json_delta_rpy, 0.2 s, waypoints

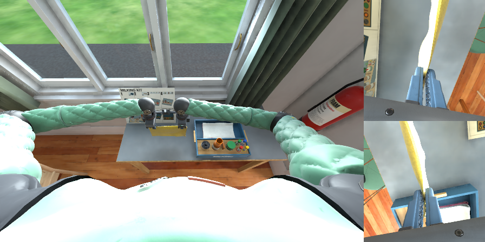R 525 0 214, 0 0 -100, 100 0 0, 6. L 523 180 214, 0 0 -100, -100 0 0, 6. Base. Head 0 57. Camera 133 3 900, 53 0 -85, 0 -100 0

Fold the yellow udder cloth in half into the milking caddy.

{"right": {"position": {"x": 2.1, "y": -38.3, "z": 0.8}, "rotation": {"roll": -0.1, "pitch": 0.1, "yaw": 0.0}, "grip": 0.07}, "left": {"position": {"x": 2.1, "y": -38.3, "z": -0.4}, "grip": 0.07}, "base": {"forward": 0.0, "left": -0.1, "turn_left": 0.0}, "head": {"pan": 0.1, "tilt": 0.0}}
